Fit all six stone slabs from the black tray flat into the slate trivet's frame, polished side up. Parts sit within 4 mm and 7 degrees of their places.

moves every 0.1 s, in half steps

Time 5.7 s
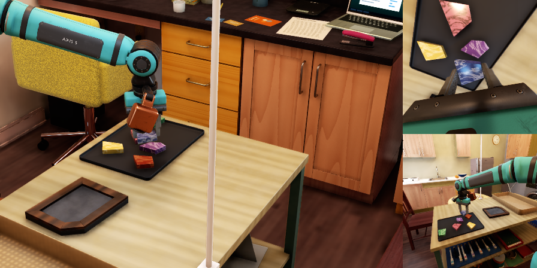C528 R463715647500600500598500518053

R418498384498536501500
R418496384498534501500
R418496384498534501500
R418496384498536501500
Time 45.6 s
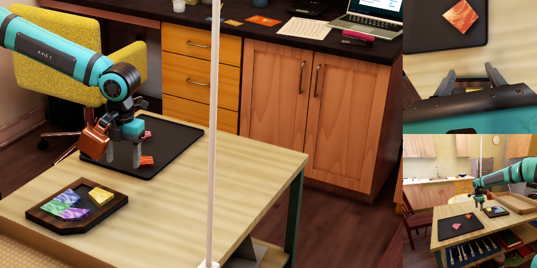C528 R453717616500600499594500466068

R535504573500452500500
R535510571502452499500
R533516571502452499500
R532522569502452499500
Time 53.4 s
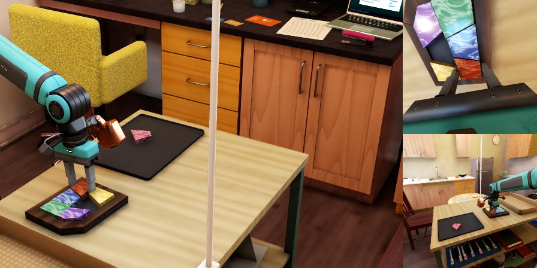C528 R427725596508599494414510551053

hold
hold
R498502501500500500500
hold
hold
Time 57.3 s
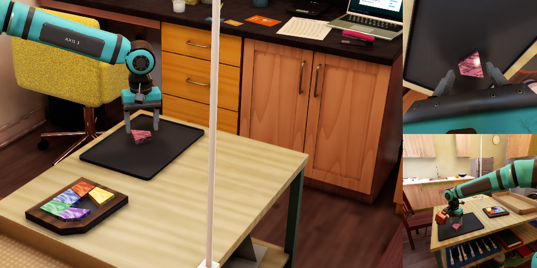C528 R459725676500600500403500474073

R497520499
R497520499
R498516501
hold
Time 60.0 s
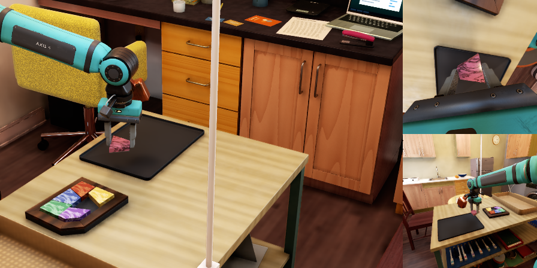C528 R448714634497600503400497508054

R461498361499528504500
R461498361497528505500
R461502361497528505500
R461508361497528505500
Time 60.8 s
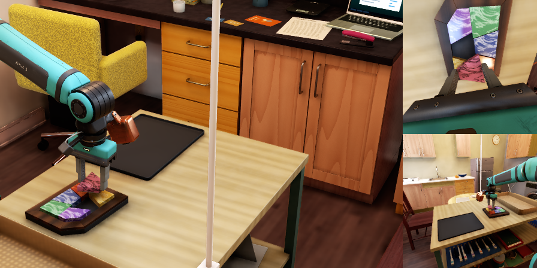C528 R435717585494600505410492542054

R479516425497522505500
R487510456499516503500
R493506479
hold
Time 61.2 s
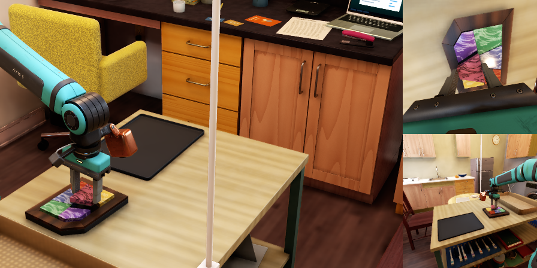C528 R433719577493600506414491550054

hold
hold
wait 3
R498500501
R496504501
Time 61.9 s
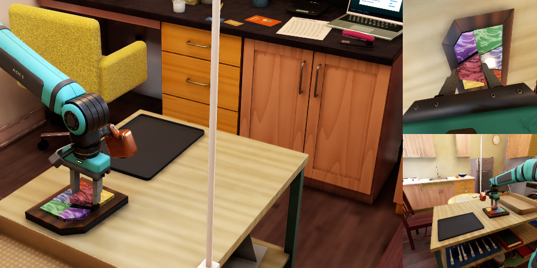C528 R433720577493600505414491550054

R496508501
R496510501
R498510501
R498510501
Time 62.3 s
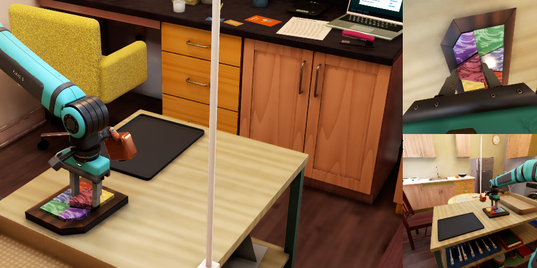C528 R433722577493600505414491550054

R499510503
R499510503
R499510503
R500510500
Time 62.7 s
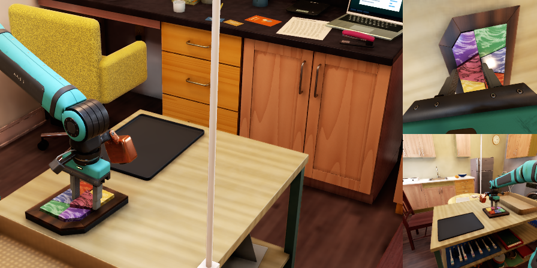C528 R433724577493600505414491550054

R498508501
R498506501
R498502501
hold
R498498501
hold
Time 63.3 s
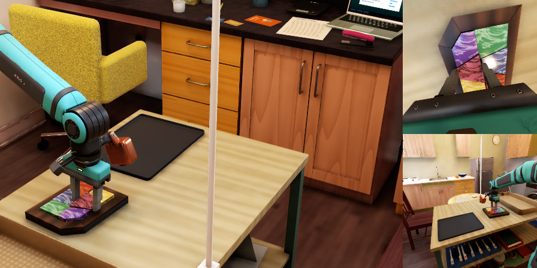C528 R433725577493600505414491550054

hold
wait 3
R500498500500500500505
hold
hold
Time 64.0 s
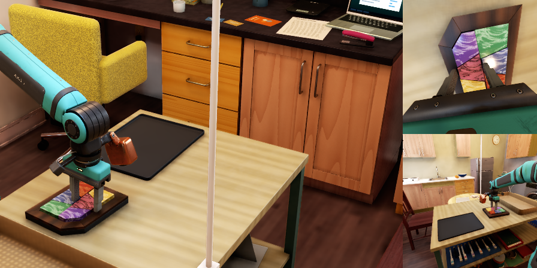C528 R433725577493600505414491550059

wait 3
R498494501
R496488501
R495470504499500498500
R490446508497500497500
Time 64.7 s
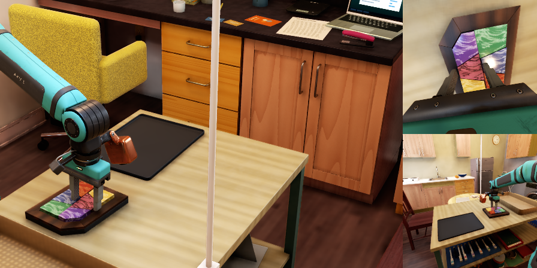C528 R433724577493600505414491550059

R482420515496500495540
R470398523496500493540
R458386531496500493540
R450382538496500493521
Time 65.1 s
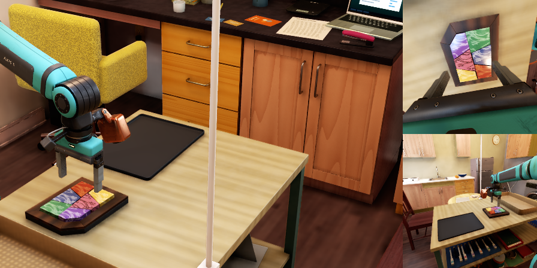C528 R429708580496600503414495550107

R448394541496500493500
R453414537496500495500
R465438527
R478462516497500499500
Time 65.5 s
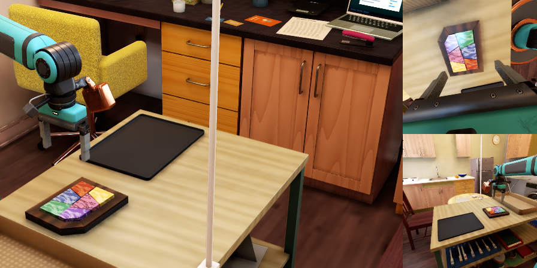C528 R421692587500600500414500550110

R490482508
hold
hold
hold
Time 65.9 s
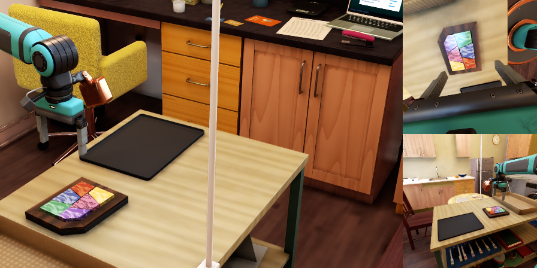C528 R420690587500600500414500550110

hold
hold
hold
hold
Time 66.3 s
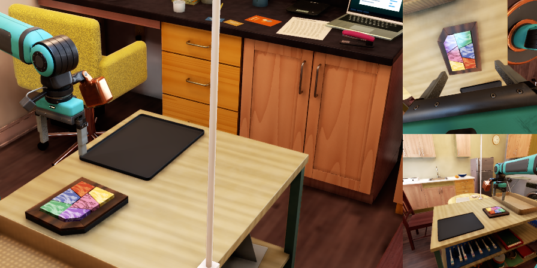C528 R420690587500600500414500550110

hold
hold
hold
hold
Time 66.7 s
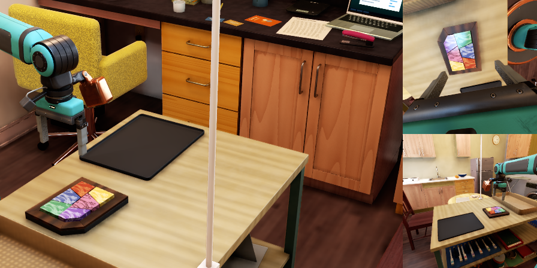C528 R420690587500600500414500550110

done
